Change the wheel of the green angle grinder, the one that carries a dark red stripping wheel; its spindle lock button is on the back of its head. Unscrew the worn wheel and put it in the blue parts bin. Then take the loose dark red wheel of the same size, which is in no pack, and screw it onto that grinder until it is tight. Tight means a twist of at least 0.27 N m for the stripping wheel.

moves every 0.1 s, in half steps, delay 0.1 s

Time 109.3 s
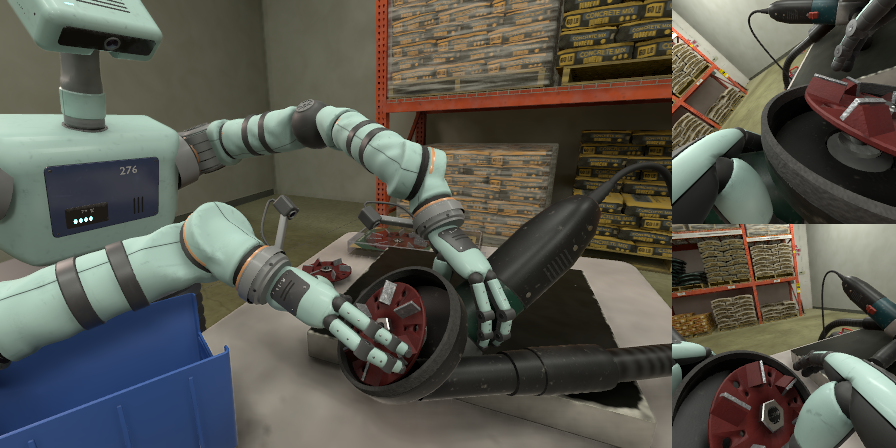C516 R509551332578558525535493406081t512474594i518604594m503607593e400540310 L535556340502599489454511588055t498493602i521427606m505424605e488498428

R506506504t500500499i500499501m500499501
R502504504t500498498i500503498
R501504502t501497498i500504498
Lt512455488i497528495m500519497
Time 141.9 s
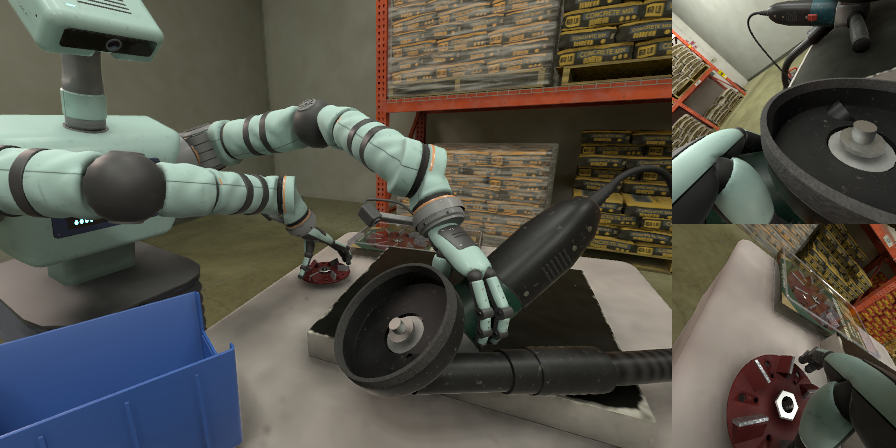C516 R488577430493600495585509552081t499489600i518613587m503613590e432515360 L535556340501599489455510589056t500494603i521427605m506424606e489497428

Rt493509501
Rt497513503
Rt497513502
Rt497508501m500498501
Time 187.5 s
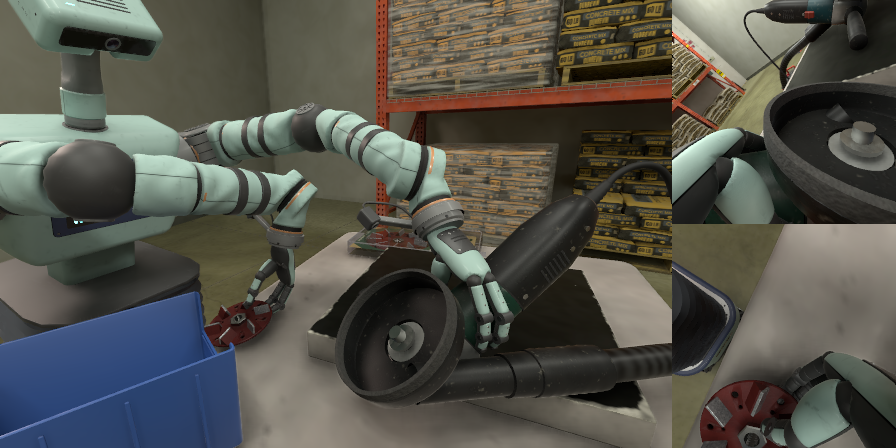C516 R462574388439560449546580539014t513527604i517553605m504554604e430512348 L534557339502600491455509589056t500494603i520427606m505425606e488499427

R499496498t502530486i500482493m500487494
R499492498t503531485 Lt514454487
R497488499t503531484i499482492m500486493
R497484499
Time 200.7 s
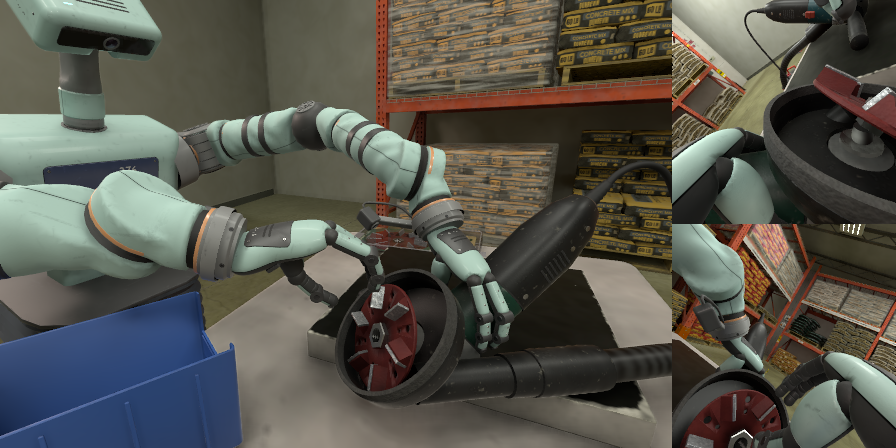C516 R501538330558578523581446479038t512514605i517564605m503565605e389510296 L534557339502600490455509589056t499494603i520427606m505425606e488498427

R499496503
hold
hold
R500498504
R498506505496496497500
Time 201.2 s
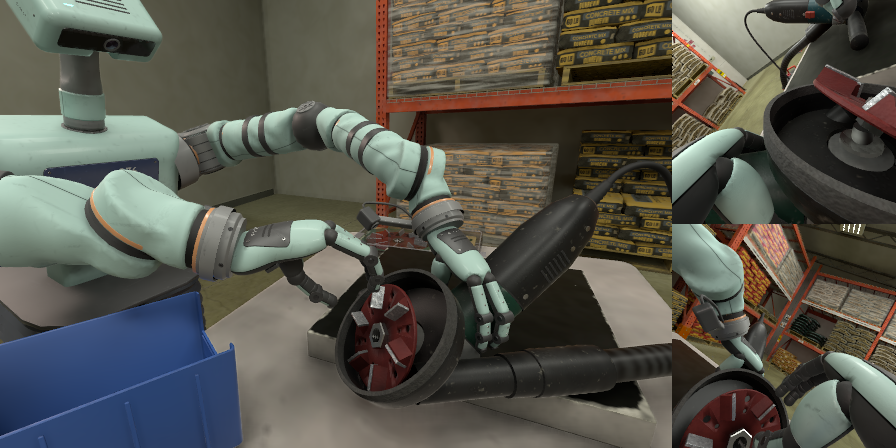C516 R501538330558578523581446479038t512514605i517564605m503565605e389504297 L534557339502600490455509589056t499494603i520427606m505425606e489499428

R498514505492492493500
R496518504490490489500
R496522504489488487500
R499526507489488487500
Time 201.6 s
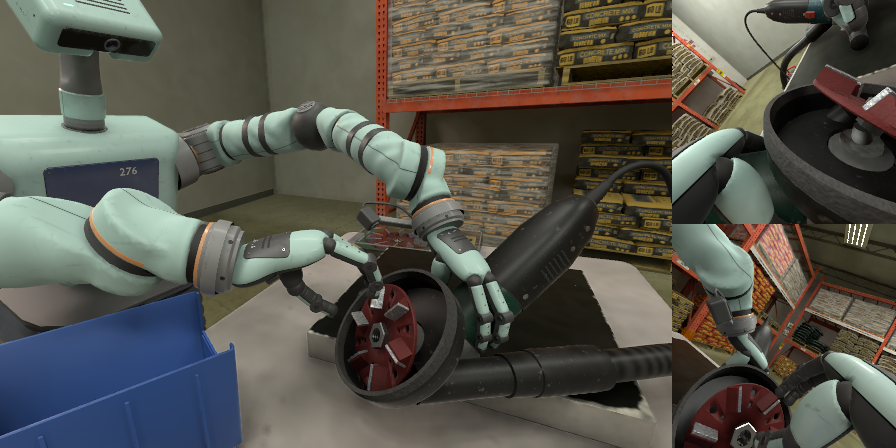C516 R501541330560577522580441486038t512514605i517564605m503565605e388509296 L534557339502600490455510589056t499494603i520427606m505425606e489499428

R504526507492490488500
R508518507
R511512508499498498500
R513506507
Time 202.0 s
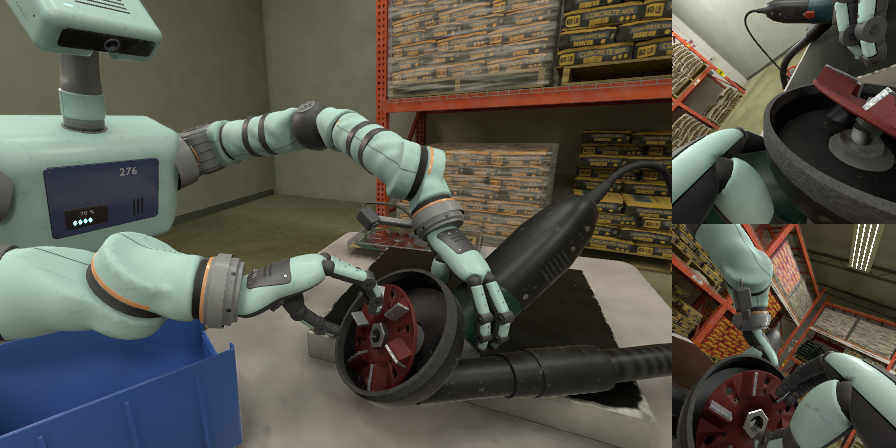C516 R502547331564573523576435495038t512514605i517564605m503565605e388519296 L534557339502600490455509589056t499494603i520427606m505425606e489498428

R513500507
R512496505i501501500
R512498505
R512498505
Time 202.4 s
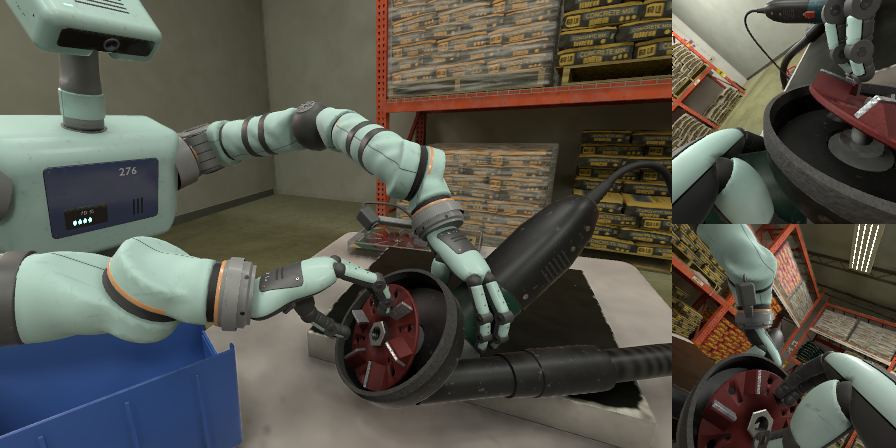C516 R504548331565573523576435495038t512514605i517564605m503565605e390520297 L534557339502600490455509589056t499494603i520427606m505425606e489499428

R512498505
R509496504
R506496504i500501500
R506498504
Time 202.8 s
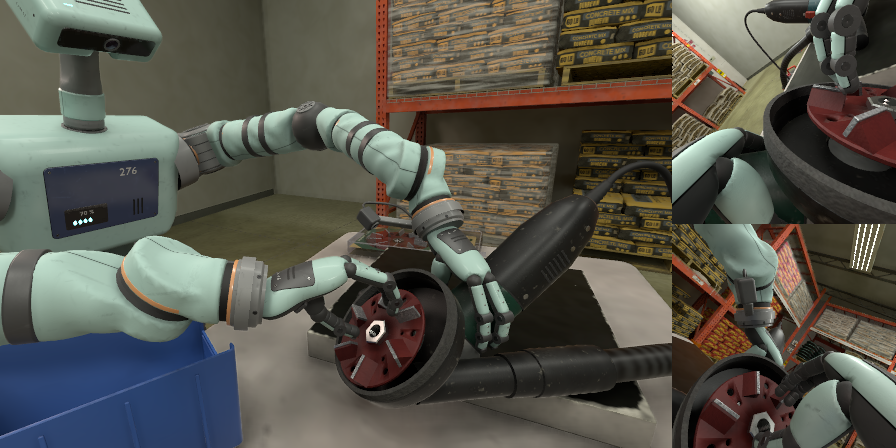C516 R507548332564573523576435495038t512513605i518564605m503564605e392520299 L534557339502600490455510589056t499494603i520427606m505425606e489499428

hold
R505500506t500502499
Rm500502500
R504500504i499502500
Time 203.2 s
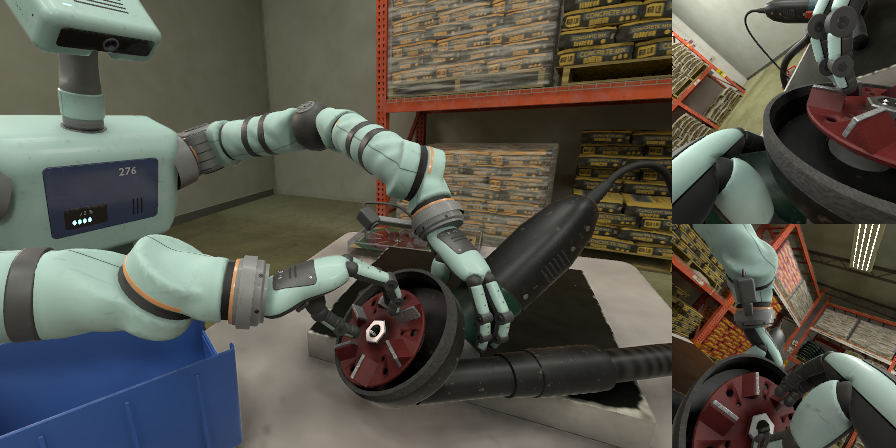C516 R507548332564573523576435495039t512512604i518564605m503564605e393520299 L534557339502600490455509589056t499494603i520427606m504425606e489499427

Rt501503500
Ri500503500m501502501
R507500505t501504500
R509502504i500503501
R510502506t501505500m500502501
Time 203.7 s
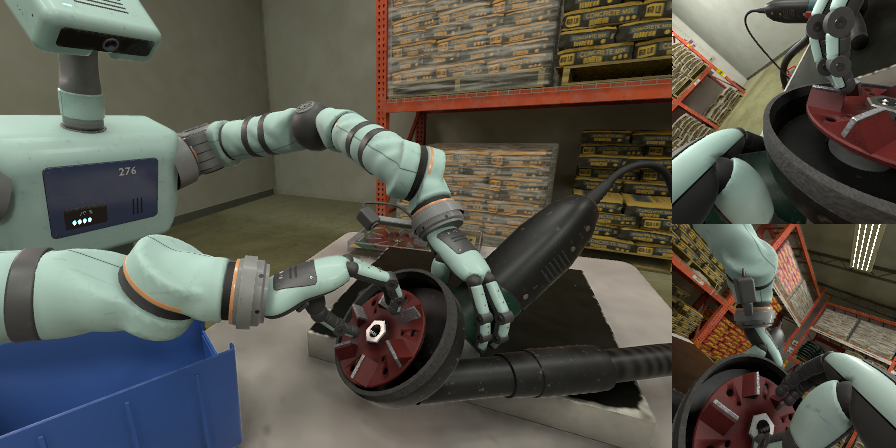C516 R507548332564573523576435495040t513512604i518564605m504564605e393520299 L534557339502600490454509589056t499494603i520427606m504425606e489499428

R513500507499500498500t500506499i500499500m499500500
R515498508t500511499i500494499m500497500
R518496509t501516498i500493499m500496499
R518496509
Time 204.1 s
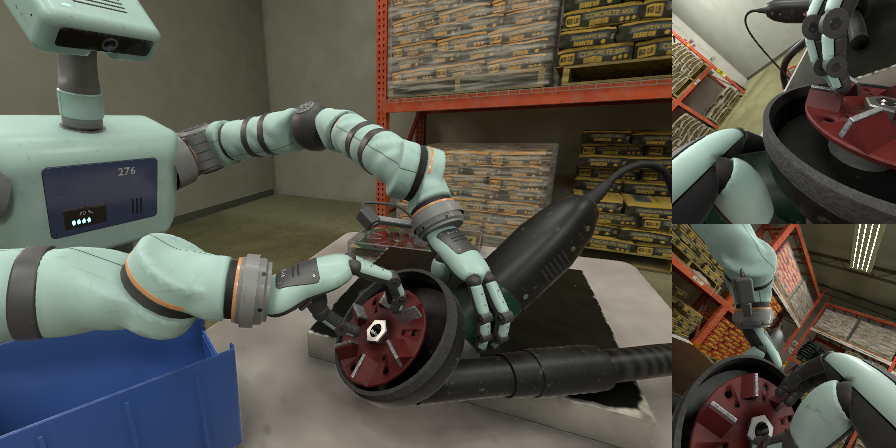C516 R508547332564573523576435495040t513510604i518563605m504564605e394519299 L534557339502600490454509589056t499494603i519427606m504424606e489499427

R515498508t501513499i500498500m500501500
R513498509t501509500i500502501m500502501
R513500509t500505500i500504501m500503501
R511502508t501502500i500505501
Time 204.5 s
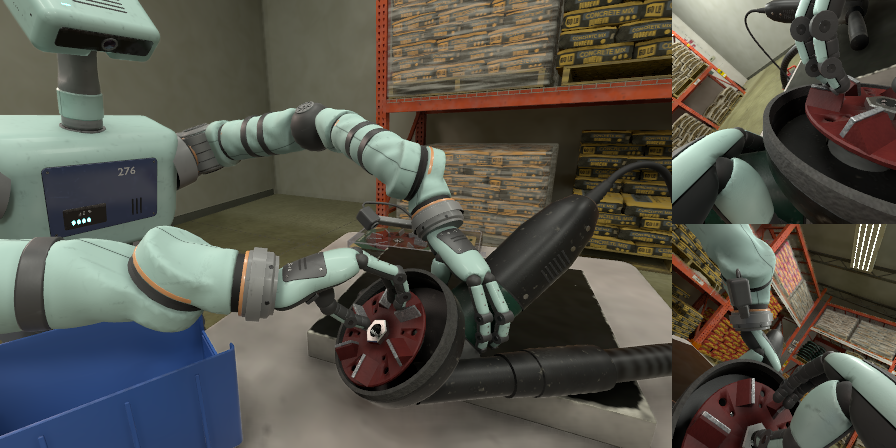C516 R509546332564573523576435495029t512516604i517556604m504560604e395517300 L534557339502600490454509588056t499494603i519427606m504424606e489499427

Ri500505501
Rt501501500m500502500
Rt501500500i500504500
R508504507
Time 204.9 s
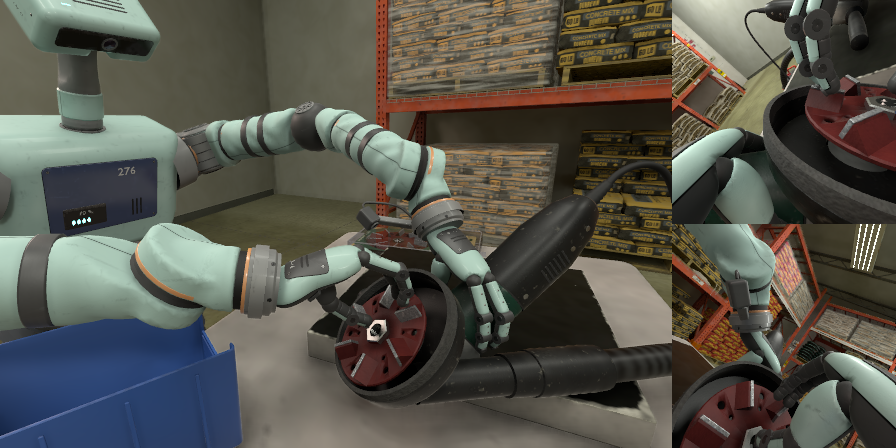C516 R510545332564573523576435495032t512516604i517559605m504562605e396517300 L534557339502600490454509589056t499494603i519427606m504424606e489499427

R505500506i500504500
R502498504m500502501
R496494502t501500501
R492490502
